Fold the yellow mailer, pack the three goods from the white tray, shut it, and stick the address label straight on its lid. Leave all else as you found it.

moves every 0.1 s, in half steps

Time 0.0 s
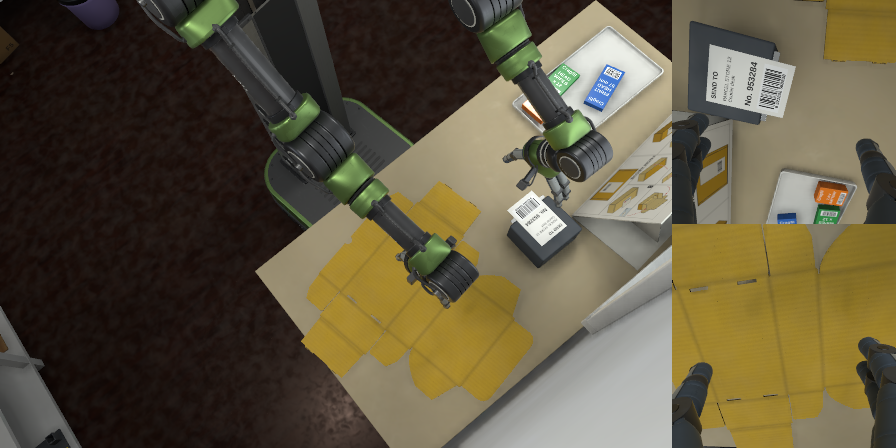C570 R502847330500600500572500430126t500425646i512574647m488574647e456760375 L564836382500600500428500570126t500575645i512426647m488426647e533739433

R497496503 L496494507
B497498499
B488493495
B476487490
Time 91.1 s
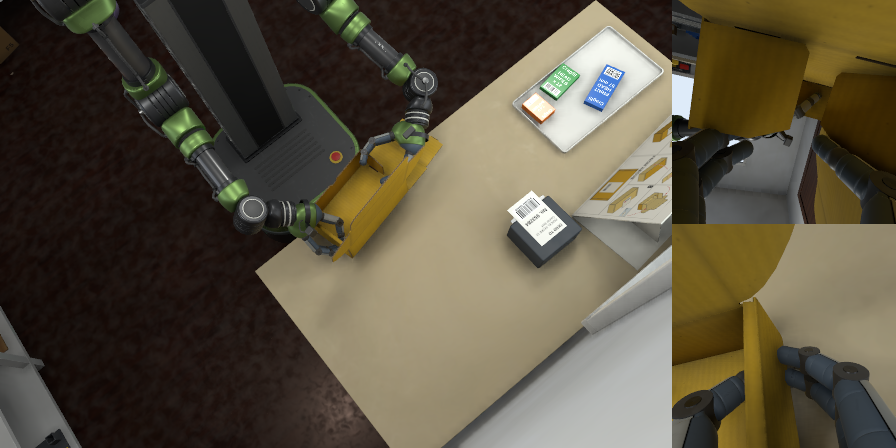C570 R450869358560569460431519430004t500483643i512502643m488506645e355809433 L475858402426514434568513427053t500534645i512463646m488465647e447808501

hold
R502502497i500492496m500485493
hold
hold
R504500498492500504500t500511496i500495497m500489494
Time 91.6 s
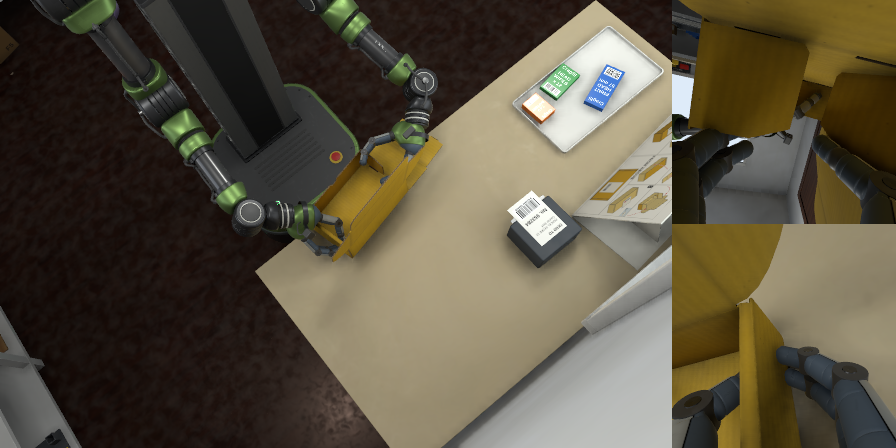C570 R449869358562569461432522430004t500482643i512501643m488506645e355808433 L475858402426514434568513427053t500534645i512463646m488465647e447808501

R503500499482500510500t500509497i500497498m500490495
R503500499475500512500t500507498i500498499m500492496
R502500501472502513500t500506498i500498499
R502502501474500514500t500505499i500499500
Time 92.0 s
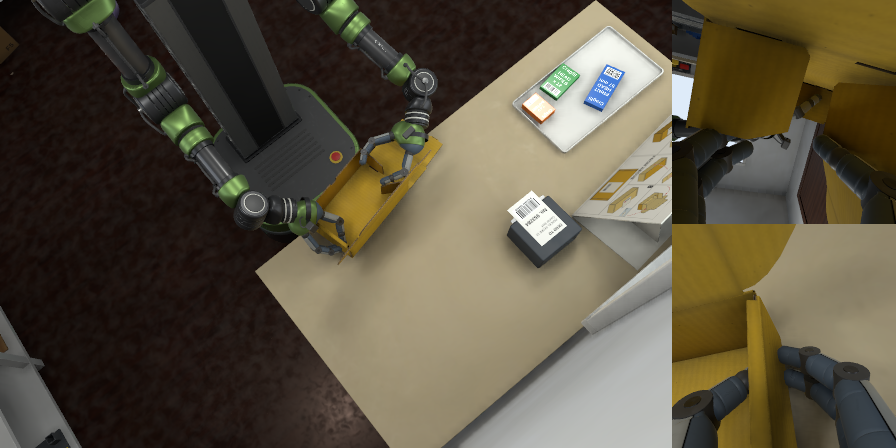C570 R450869358557567453431508428005t500482643i512503644m488505644e354809436 L475859402426514434568514428055t500535646i512462646m488465647e447808501

R503504499475500512500m500494498
R503512499480500508500i500497499m500494498
R502520501488500504500
R502526501493500500500m500495499
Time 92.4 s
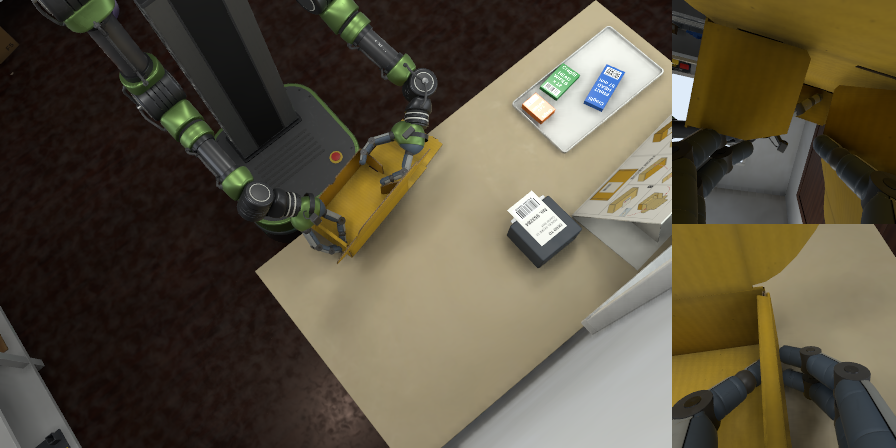C570 R450869358554563445431496428005t500482644i512504644m488504644e353809438 L475859402426514434568514428056t500535646i512461646m488465647e447808501

R502534501m500496499
R501542503497502498500t500507498m500497500
R501546503495502497500
R501546506
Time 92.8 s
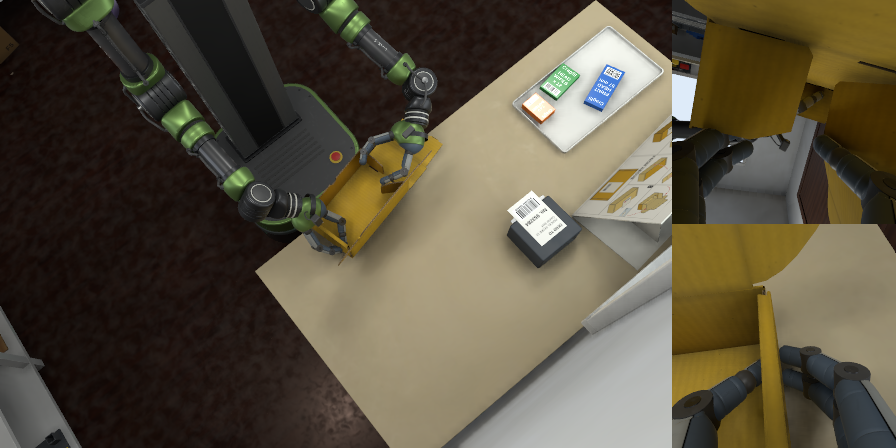C570 R450870357553565445431495428005t500482644i512504644m488504645e354809436 L475858403426514434568514428054t500535646i512464646m488465647e447808501

hold
R501542506
hold
R500536507493504486500
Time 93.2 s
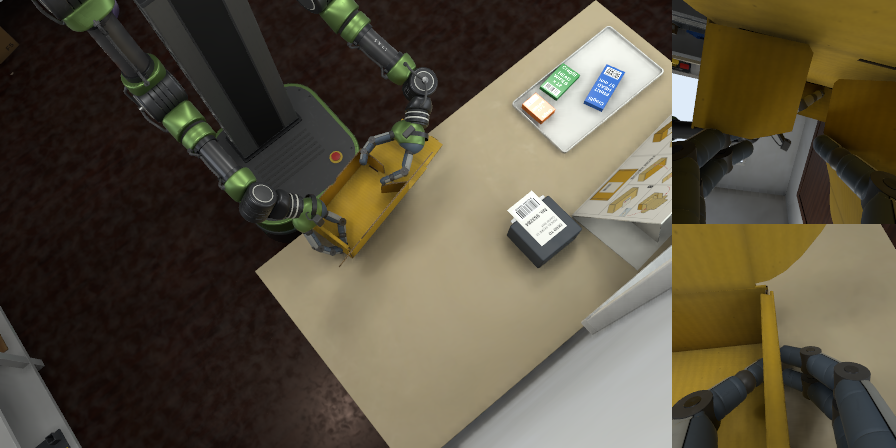C570 R450870357552566445432492427005t500481644i512504644m488504645e354809436 L475858403426514434568514428054t500535646i512465646m488465647e447808501

R500530507
R501530506493504486500i500496499
hold
hold
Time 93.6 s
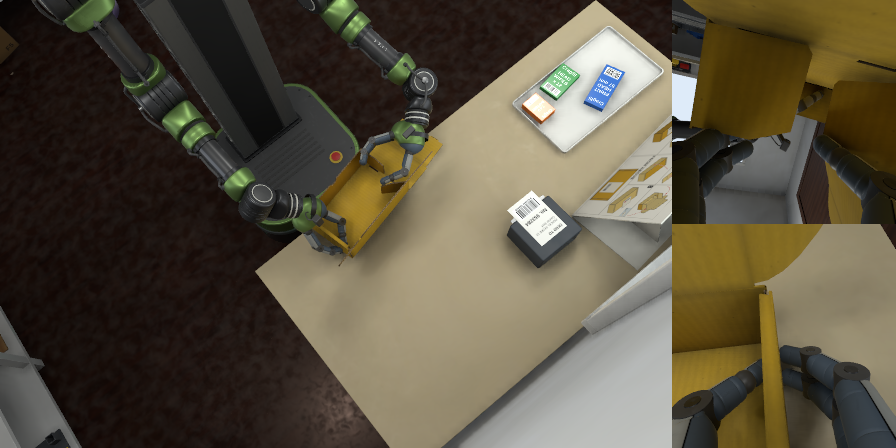C570 R450870357552565445432494427005t500481644i512504645m488504645e354809436 L475858402426514434568514428054t500535646i512464646m488465647e447808501

hold
R502522504492502490500
R501514503494502494500
R502506501495500497500
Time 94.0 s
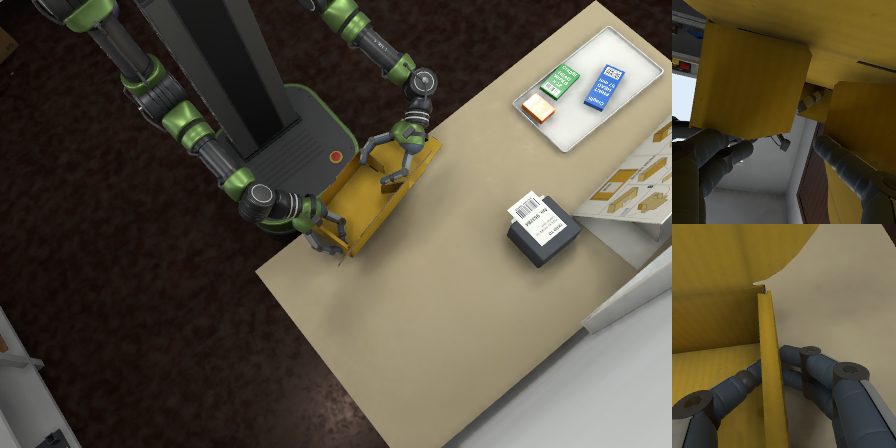C570 R450870357552566446431495428005t500482644i512504645m488504645e354809436 L475858402426514434568514428054t500535646i512463646m488465647e447808501

R503502499496500499500
R503508499
R503516499495502497500
R502526501
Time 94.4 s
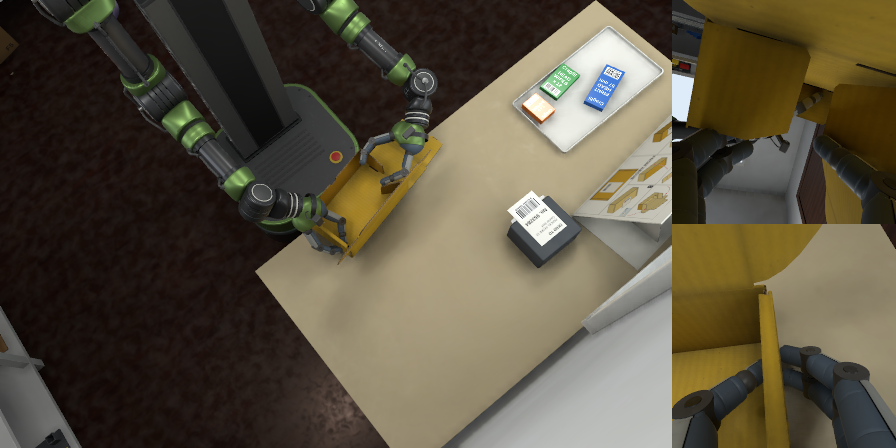C570 R450869358552565445431494428005t500482644i512504645m488504645e353809437 L475859402426514434568514428055t500536646i512461646m488465647e447808501

R502532501496502495500
R502540501
R502546501493500496500
R502546504492500494500
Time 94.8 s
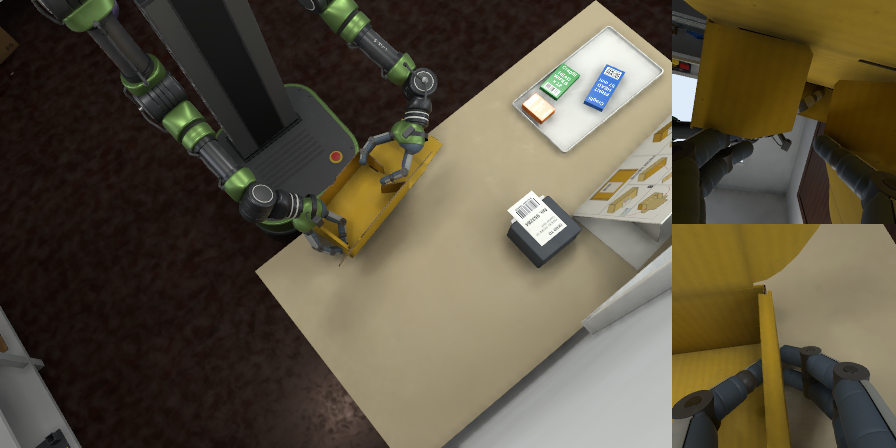C570 R450870357551567446431495428005t500482644i512504645m488504645e354809436 L475858403426514434568514428054t500536646i512465646m488465647e447808501

hold
R503504495502500501500 L503504495500500500500
hold
hold
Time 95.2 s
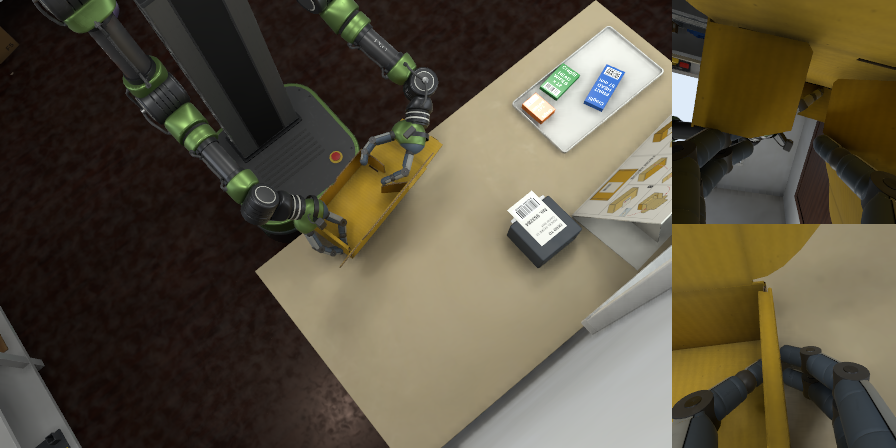C570 R450871357548571450432495427005t500482644i512504645m488504645e356809434 L476858402426514434568516428054t500535646i512464646m488465647e447808501

Rt500508498i500495498m500495498
hold
L496502502497500498500
R498508499493502493500m500496498
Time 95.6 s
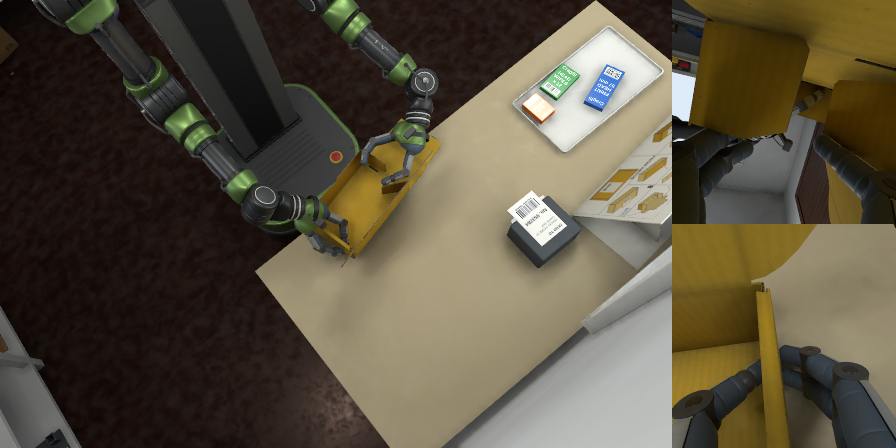C570 R451870357550569448432495427005t500482644i512504645m488504645e355809435 L476858402426514434568515428055t500536646i512463646m488465647e446808501

R498514499491502489500 L498504499
R498518499487502487500
R497524501487500484500
R499530502483500482500
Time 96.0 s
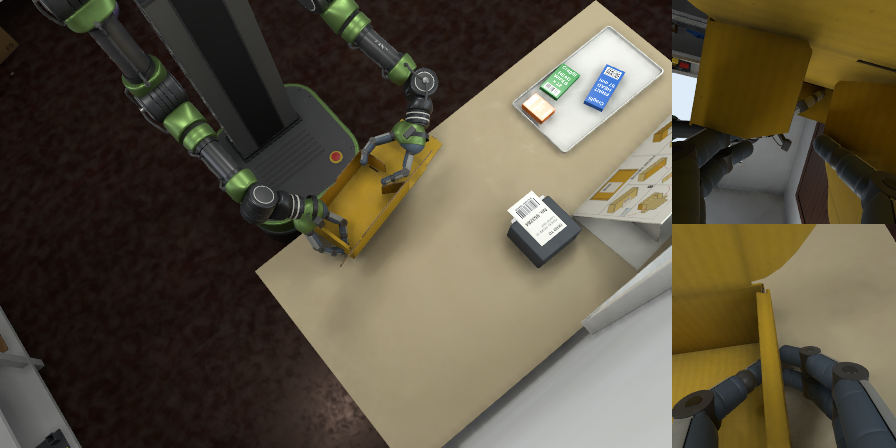C570 R451870357552566446431495428005t500482644i512504645m488504645e354809436 L475858402426514434568515428054t500536646i512464646m488465647e447808501

R500536500482500481500
R499540502484500480500
R499504497503500499500 L501502496500500500500
Rm500495498
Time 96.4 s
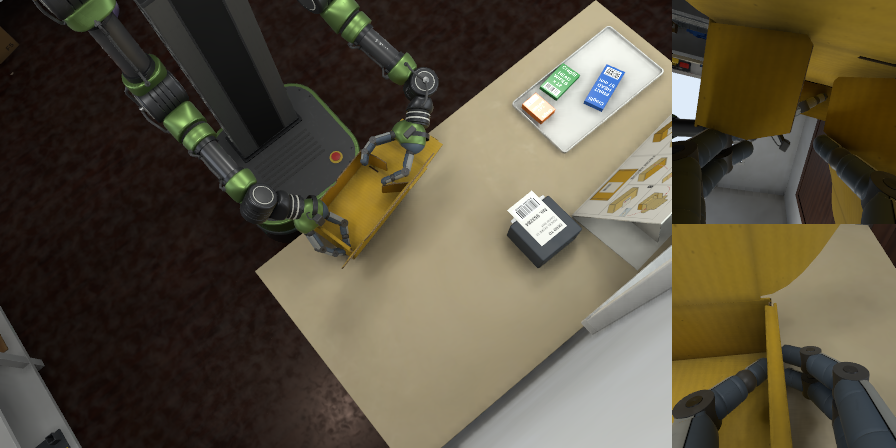C570 R451869356553563444434490426005t500482644i512504645m488504645e355809435 L476858402426514434567515428053t500536646i512466646m488465647e447808501

hold
hold
hold
hold
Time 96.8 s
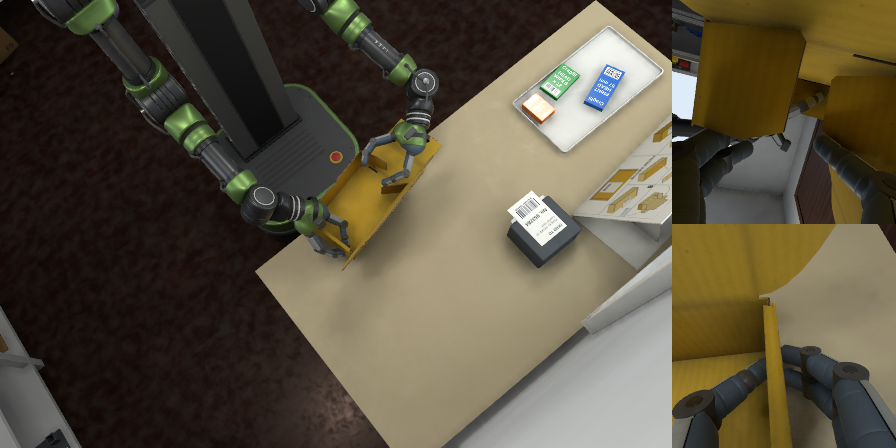C570 R451869356553564445433493427005t500482644i512504645m488504645e354809436 L476858402426514434567516428054t500536646i512464646m488465647e447808501

hold
hold
L497490501
L497478501498496499500t500502500i500499500m500499500
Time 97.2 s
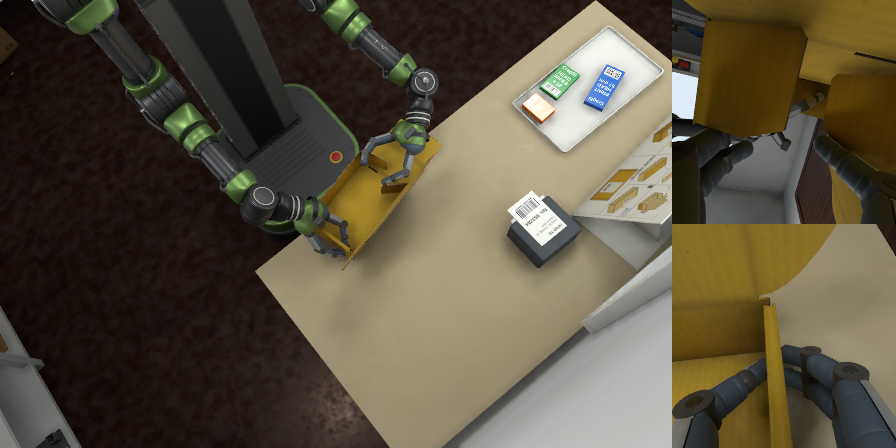C570 R451869356553564445433493427005t500482644i512504645m488504645e354809436 L476857402426514434568515428054t500536646i512465646m488465647e446808501

L499476504497488498500t500505500i500496500m500495500
L502482511496480495500t500508500i500492500m500492500
L505490515494476494500t500508500m500492500
L505494515494474494500
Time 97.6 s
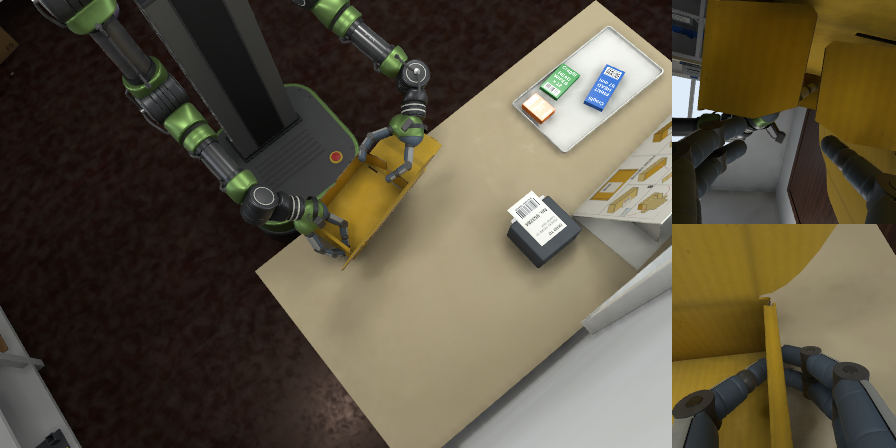C570 R451869356553564445433493427005t500482644i512504645m488504645e354809436 L477854403435515425576512436069t500543646i512458646m488458647e440809507

L503498509495482497500
L501500506
hold
hold
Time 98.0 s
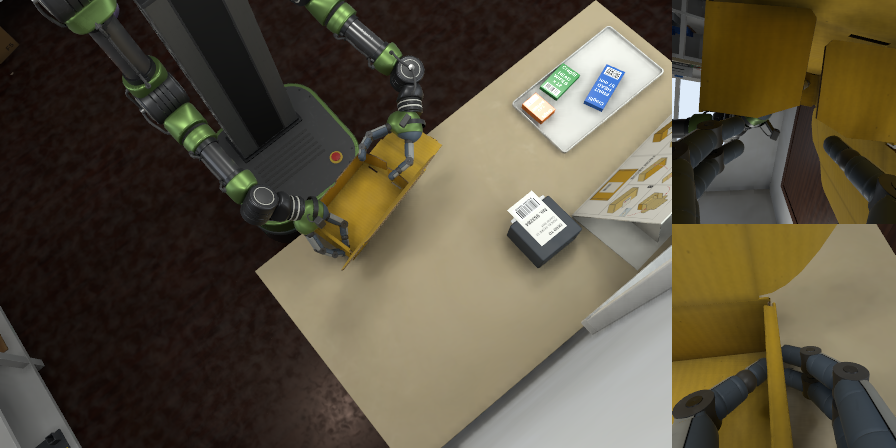C570 R451869356553564445433493427005t500482644i512504645m488504645e354809436 L477854404440514421580510441071t500545646i512457646m488456647e437809510

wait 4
L497500501
hold
hold
L503506499498498499500t500499500i500501500m500501500
L506512499t500493499i500506500m500505499
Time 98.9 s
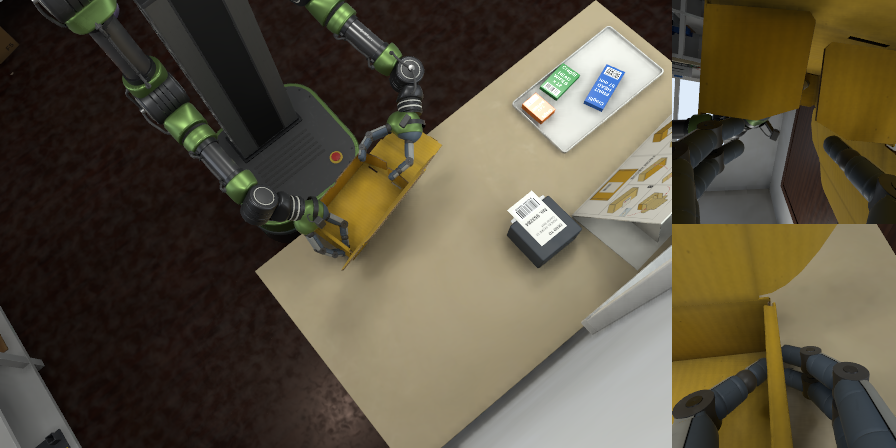C570 R451869356553564445433493427005t500482644i512504645m488504645e354809436 L477855404440514421580509441071t500545646i512457646m488457647e437809510

L506518499499500497500t500497500i500503500m500503500
L503518499t500494500i500505500m500505500
L500518500t500500501i500500501m500501500
L500518500
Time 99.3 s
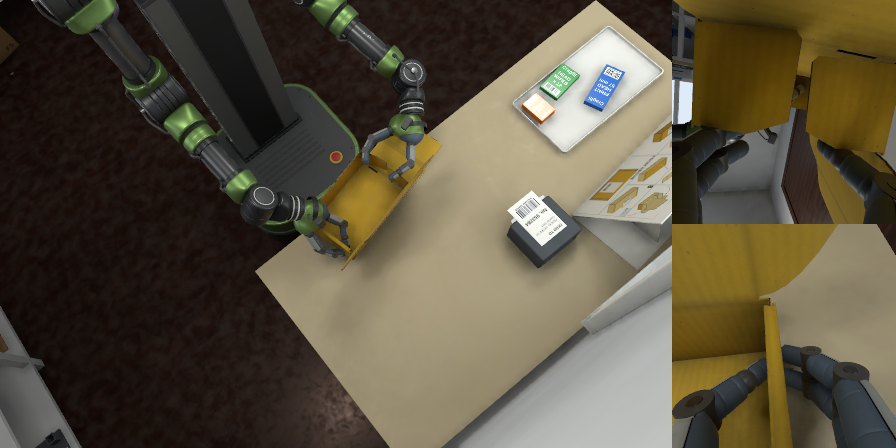C570 R451869356553564445433493427005t500482644i512504645m488504645e355809435 L478857403440514421580508441062t500539646i512459647m488461647e439809508

L497518501500500500500t500502500
Li500502500
Lt500503499
Lt500504500i500503499
Lt500505500
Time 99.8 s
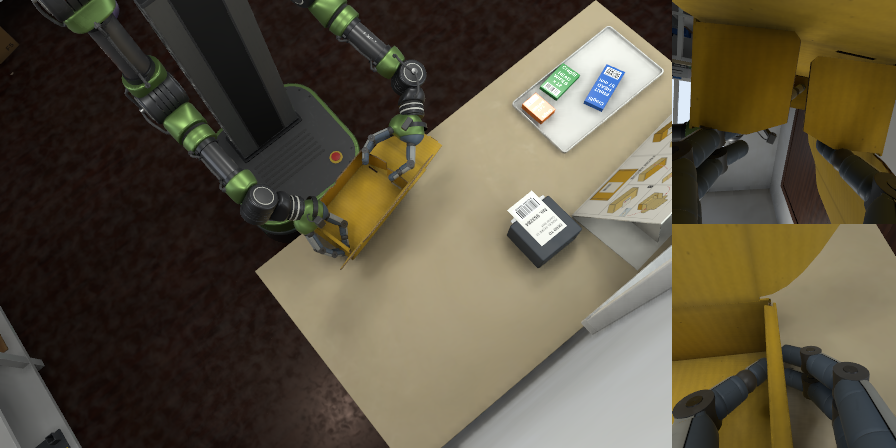C570 R451869356553564445432493427005t500482644i512504645m488504645e355809435 L478857403440514421580509441062t500538645i512459646m488461646e439809507

Li500503499
Lt500498500i500505500m500504500
L493518503t500496500i500505500m500505500
L490520501502500501500
L486522500m500504500
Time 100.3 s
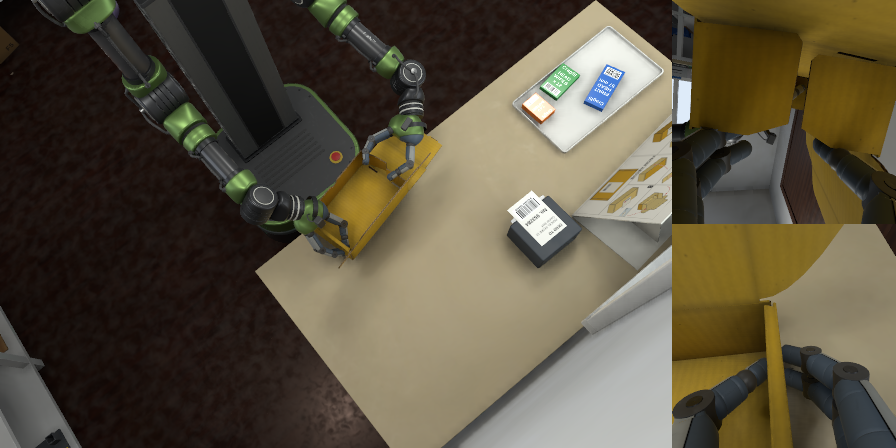C570 R451869356553564445432493427005t500482644i512504645m488504645e355809435 L478857403440514421580509441055t500534645i512461646m488464646e439809508

L484522499502500501500i500505500
L483524501
L483524501500500500500t500497500i500503500m500503500
R501504498498500499500 Lt500490499i500508500m500508499
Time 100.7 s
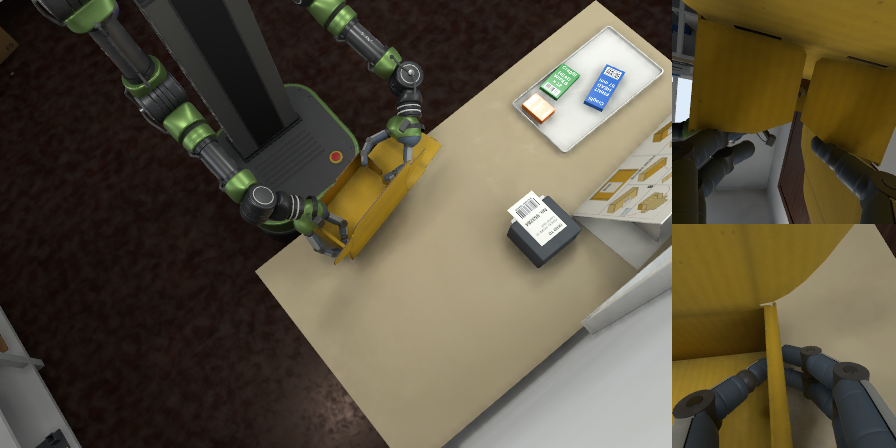C570 R451869356554564444432493427005t500482644i512504645m488504645e354809436 L477858403440514421580512442051t500533645i512463646m488467646e438809508

Lt500486497i500511499m500511498
Lt500492498i500509499m500507499
Lt500500499m500501500
R501506498 Lt500507502i500506500m500496501
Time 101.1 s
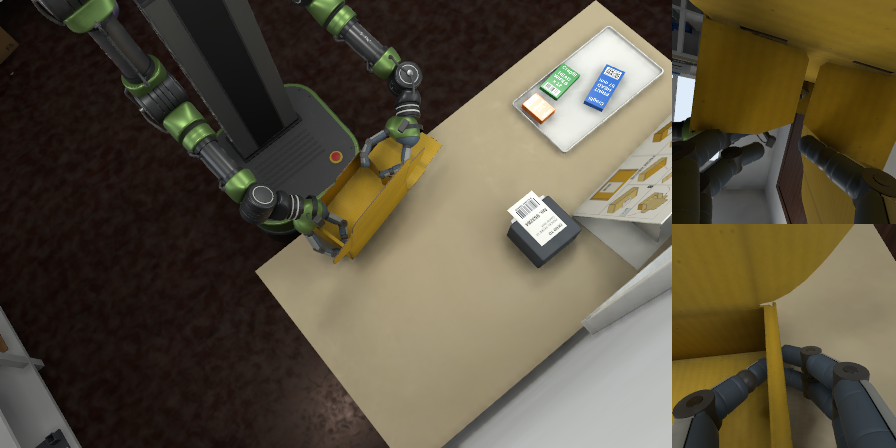C570 R451869356554563444432493427005t500482644i512504645m488504645e354809436 L476858403440514421580513442034t500522643i512466645m488475645e438809508

Lt500508502i500505501m500495501
Lt500509502i500503501m500495501
hold
Lt500508502i500503500m500497500
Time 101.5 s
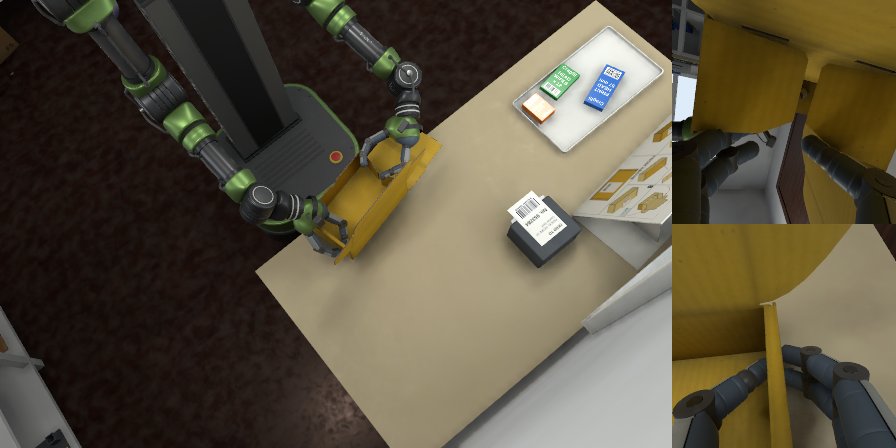C570 R451869356554563444432493427005t500482644i512504645m488504645e354809436 L476858403440514421580514442040t500524644i512466646m488470646e438809508

Lt500508502i500502500
Rt500507498i500494498m500493497 Lt500508502
Lt500508501m500499500
hold
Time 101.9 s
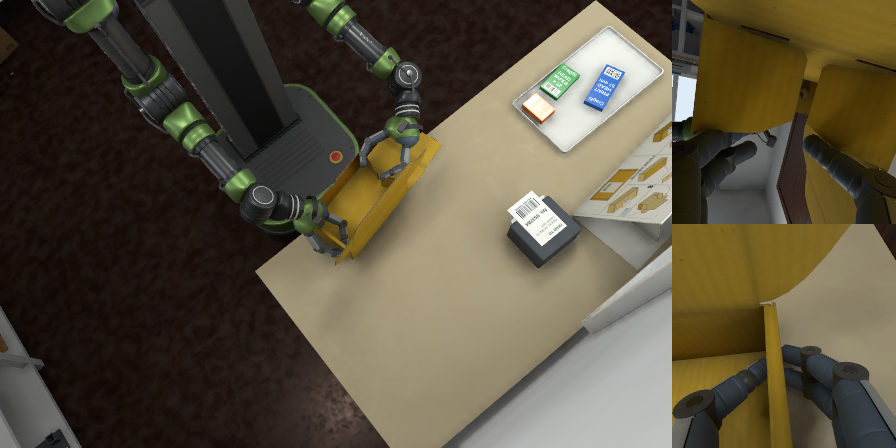C570 R451869356553564444432493427005t500482644i512504646m488504645e355809435 L475858403440514421580513441042t500526644i512466646m488468646e438809508

Lm500499500
R501510498497500498500
R503518499496500495500
R502524501496500495500
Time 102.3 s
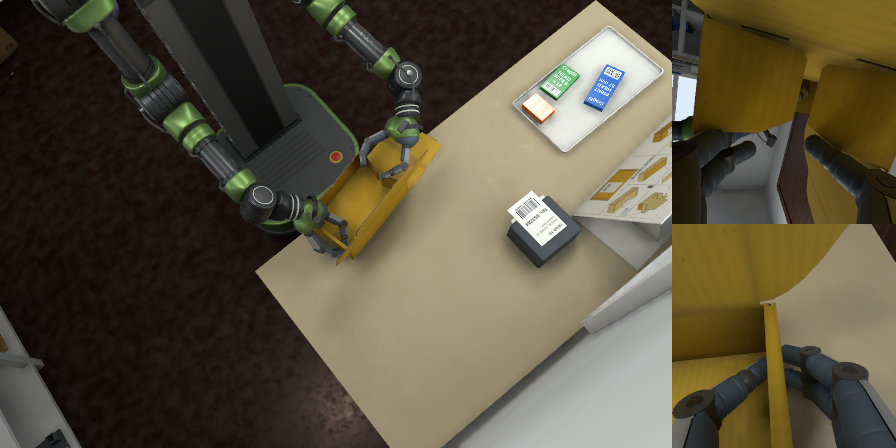C570 R451869356554563444432493427005t500482644i512504646m488504645e354809436 L475858403440514421580513441044t500527644i512466646m488468646e438809508

R502530501496500495500 Lt500507501
R502536501494500494500t500508497m500495498
R502542501491500492500
R501542503
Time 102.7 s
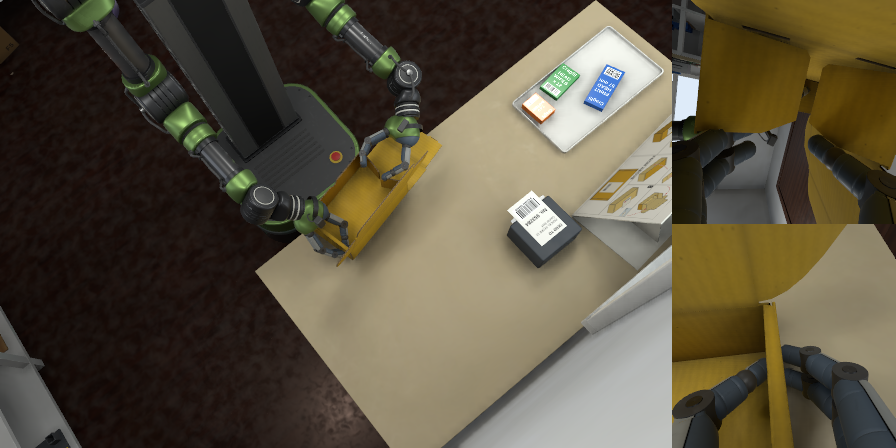C570 R451869356553563444432492427005t500482644i512504646m488504645e355808435 L476858403440514421580513442046t500531645i512468646m488468646e438809508

hold
R503506495506502499500 L504504493502500501500
hold
hold
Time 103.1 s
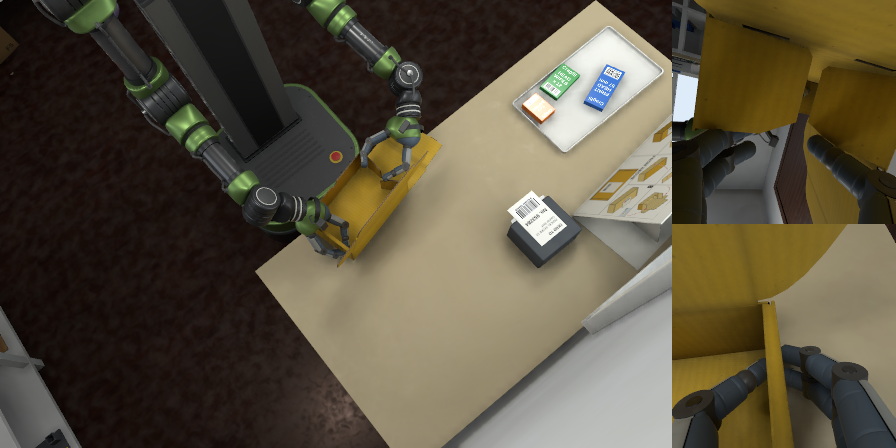C570 R451870355550568446432493427005t500482644i512504646m488504645e356809434 L476858402440514421580516442046t500530645i512467646m488468646e438810508

hold
hold
hold
hold
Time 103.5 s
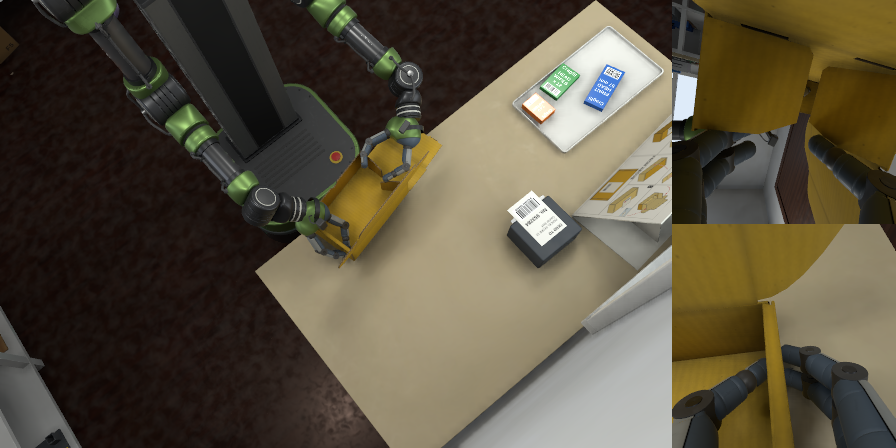C570 R452870355552566445432493427005t500482644i512504646m488504645e355809434 L476858402440514421580515442047t500531645i512467646m488468646e438809508

hold
R498510499494500494500 L497510501498500496500
R497516501493500493500 L496514502496500495500
R499524502491500492500 L495518504494500494500
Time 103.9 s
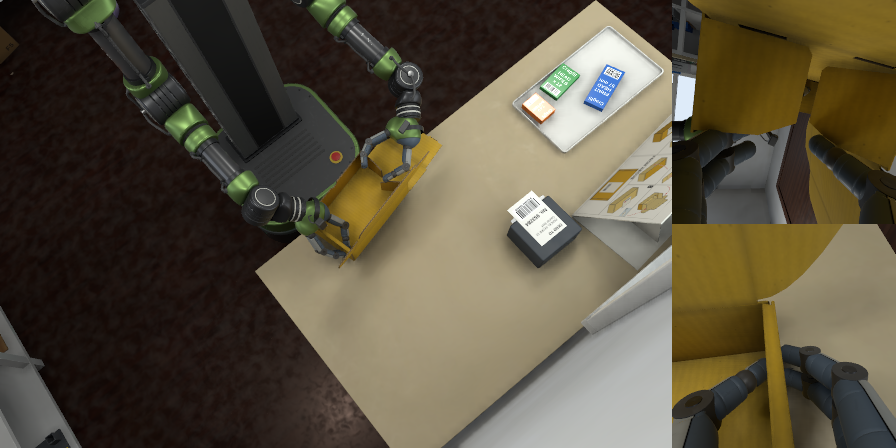C570 R452870355553564444432493427005t500482644i512504646m488504645e355809434 L476858402440513421580513441047t500531645i512467646m488468646e438809508

R499530502492500490500 L496522507
R500530500492500490500 L495524504497500493500
hold
L496524502499500494500
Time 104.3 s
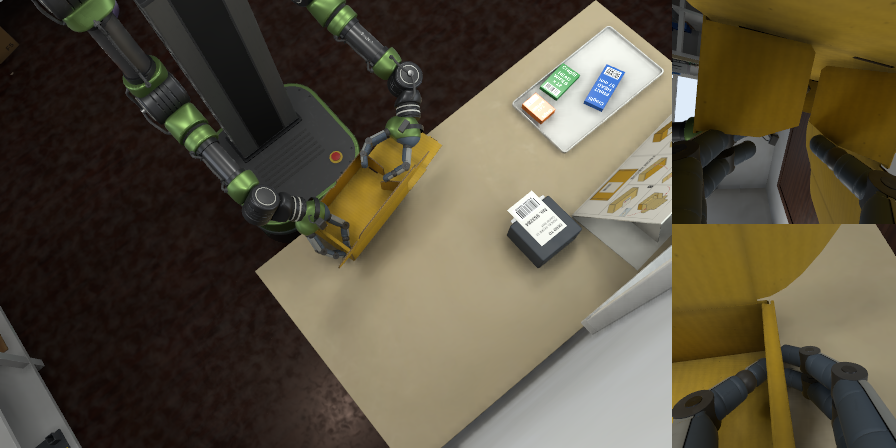C570 R452870355552565444431493428005t500482644i512504646m488504645e356808434 L476858402440513421580513442048t500532645i512468646m488468646e439809507

hold
hold
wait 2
R499530502t500506499i500496498m500497499
R501538503493500486500t500504499i500497498m500498499
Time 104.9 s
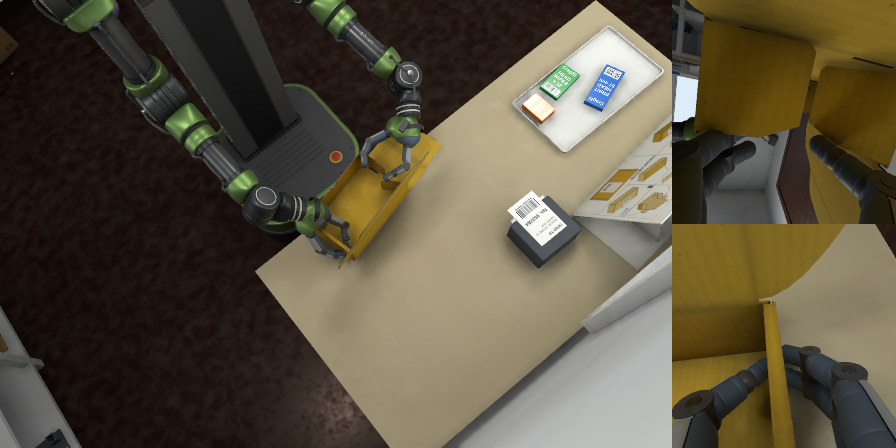C570 R452870355552564444432491427005t500482644i512504646m488504645e356808434 L476858403440513421580513442047t500532645i512468646m488468646e439809508

R501548503491500485500i500498499m500499500
R501556503492502483500t500503499
R498564503498504482500
R503508492502500501500t500502500i500497499 L504506491502500501500
